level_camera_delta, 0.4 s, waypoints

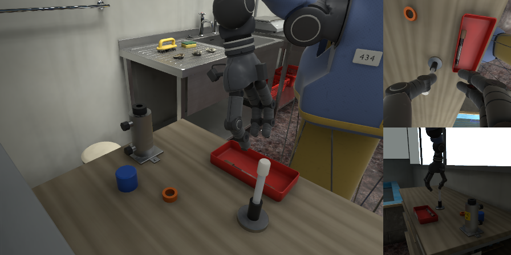R 142 293 469, 24 95 -19, 65 -1 76, 46, tips 0 -35 176, 15 33 178, -15 33 178. Base. Camera 474, 1 51 86, 100 -2 0

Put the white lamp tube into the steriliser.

R509466424520498525501t500501500i500500500m500500500 B500500500
